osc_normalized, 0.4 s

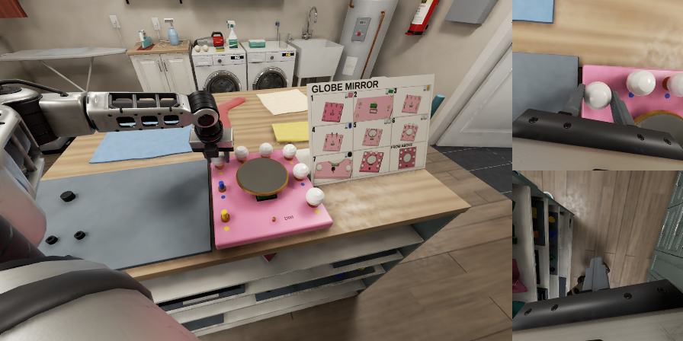R 271 -401 1012, 15 -9 -98, -50 -87 0, 0. L 471 363 967, 29 17 -94, 50 -87 0, 45. Base. Head 28 43. Camera 113 39 1351, 65 34 -68, 47 -88 0

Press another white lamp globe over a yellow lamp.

[0.000, 0.000, 0.000, 0.000, 0.000, 0.000, 1.00, 0.000, 0.000, -0.039, 0.000, 0.000, 0.000, 0.36, 0.000, 0.000, 0.000, 0.000, 0.000]
